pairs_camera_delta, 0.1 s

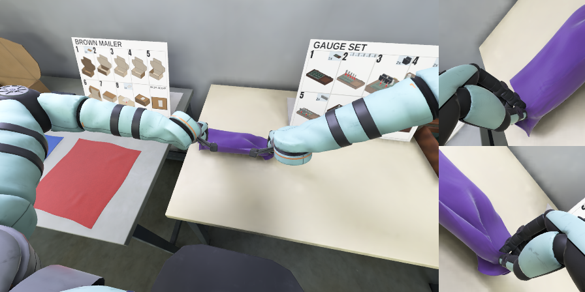R 168 16 571, 3 56 83, 18 -82 55, 0, tips 13 37 102, 18 46 105, 4 44 104. L -55 -14 599, 4 56 83, -18 82 -55, 0, tips 15 -36 104, 18 -46 106, 5 -41 104. Base. Head 11 46. Camera 516, -3 -60 -80

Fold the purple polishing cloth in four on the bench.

R: position x=-3 y=+22 z=+1 rotation rx=+0.4 ry=+0.0 rz=-0.1 thumb thumb_x=+4 thumb_y=+25 thumb_z=-14 index index_x=-1 index_y=-19 index_z=-10 middle middle_x=+0 middle_y=-7 middle_z=-4 | L: position x=-2 y=+22 z=+2 rotation rx=+0.4 ry=-0.1 rz=+0.0 thumb thumb_x=+3 thumb_y=-30 thumb_z=-17 index index_x=-3 index_y=+24 index_z=-12 middle middle_x=+0 middle_y=+7 middle_z=-4 | base forward=+0 left=+0 turn_left=+0.0
